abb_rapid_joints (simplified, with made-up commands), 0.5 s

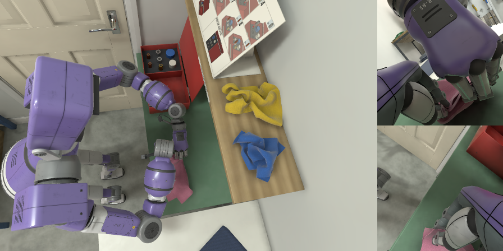R joints 75 22 -65 112 58 -97 -15, 379 -10 43, 1 -42 -91, -1 91 -42, 0, tips 14 40 125, 22 50 126, 2 50 127, -13 47 121. L joints 72 38 -63 93 109 -48 -65, 464 -8 44, 1 -43 -90, -1 90 -43, 0, tips 14 -42 124, 23 -52 125, 6 -52 127, -13 -47 122. Torso joints 418. Base. Camera 364 -247 1113, 15 34 -93, 98 -15 11
T_ROB_R: MoveAbsJ [75.1,22.0,-64.6,111.6,58.3,-96.7,-15.2], v10, fine, tool0;
T_ROB_R: g_MoveTo 0.0;
T_ROB_R: Set_thumb [13.7,39.6,124.7];
T_ROB_R: Set_index [21.5,50.3,125.7];
T_ROB_R: Set_middle [1.8,49.7,126.7];
T_ROB_R: Set_ring [-12.6,46.8,121.5];
T_ROB_L: MoveAbsJ [71.7,37.8,-62.5,92.7,108.9,-47.5,-65.3], v10, fine, tool0;
T_ROB_L: g_MoveTo 0.0;
T_ROB_L: Set_thumb [14.5,-42.2,123.8];
T_ROB_L: Set_index [23.0,-52.5,124.9];
T_ROB_L: Set_middle [6.1,-52.1,126.7];
T_ROB_L: Set_ring [-12.8,-46.9,122.0];
Set_torso [417.8];
Set_base [0.0,0.0,0.0];

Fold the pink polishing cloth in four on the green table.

T_ROB_R: MoveAbsJ [75.7,26.9,-60.5,117.3,63.0,-98.1,-15.5], v80, fine, tool0;
T_ROB_R: Set_thumb [21.0,81.4,101.0];
T_ROB_R: Set_index [18.5,24.7,112.1];
T_ROB_R: Set_middle [5.0,35.5,117.7];
T_ROB_R: Set_ring [-11.3,41.6,118.7];
T_ROB_L: MoveAbsJ [77.4,36.6,-66.6,96.7,103.9,-45.4,-54.7], v80, fine, tool0;
T_ROB_L: Set_thumb [21.0,-78.8,101.4];
T_ROB_L: Set_index [19.2,-31.7,113.9];
T_ROB_L: Set_middle [4.9,-37.7,118.5];
T_ROB_L: Set_ring [-12.7,-46.7,122.0];
Set_torso [419.2];
